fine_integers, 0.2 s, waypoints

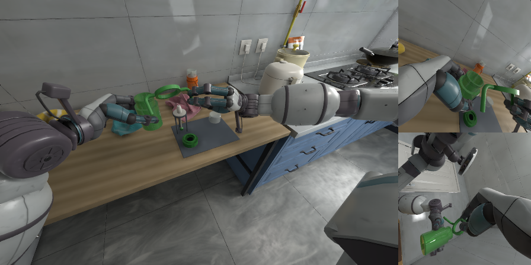R 554 -215 226, 49 87 9, -62 28 73, 3, tips 21 44 153, 29 67 155, 6 68 154. L 631 -88 182, 0 -88 -47, -100 -1 0, 60, tips 23 -13 153, 30 -94 154, 6 -94 155. Base. Camera 249 -44 428, 61 -38 -69, -53 -85 0
55382,-21517,22593,-1960,16705,14765,313,2130,4408,15264,2925,6684,15450,589,6838,15378,63089,-8837,18229,15652,-15554,9393,6022,2262,-1343,15325,2991,-9380,15441,578,-9430,15462,0,0,0

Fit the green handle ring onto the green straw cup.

58294,-18489,24708,-4973,13732,12853,0,2444,6879,14325,2885,5067,14785,639,6081,15030,63074,-8806,18245,15633,-15546,9403,4560,2449,-4154,14919,2966,-7664,15138,597,-8340,15219,13,3,-2
